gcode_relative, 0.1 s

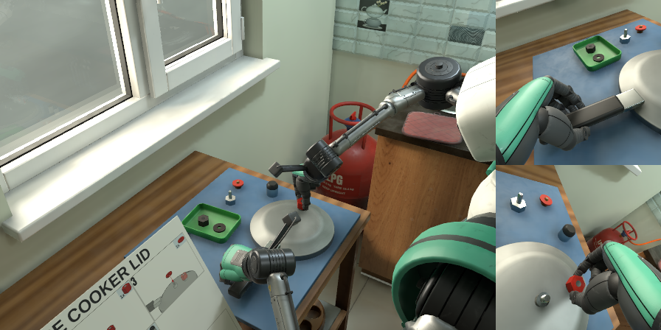R 513 -101 69, -1 -1 -100, 77 -64 0, 10, tips 9 28 124, 16 62 125, 7 45 62, -10 43 56, -22 41 51. L 477 144 45, 9 -40 -91, -99 -13 -4, 26, tips 13 -25 124, 21 -66 125, 4 -66 125, -13 -66 122, -28 -65 109. Base. Camera -2 690 819, 54 -62 -56, -76 -64 -3

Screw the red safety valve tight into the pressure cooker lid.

T1 G91 G1 X-0.3 Y0.0 Z0.1 A-0.2 B0.0 C-2.1 S0.0
T1 M100 (thumb) 1.1 0.1 0.0
T2 G91 G1 X0.0 Y0.0 Z0.0 A0.0 B0.0 C0.0 S11.1
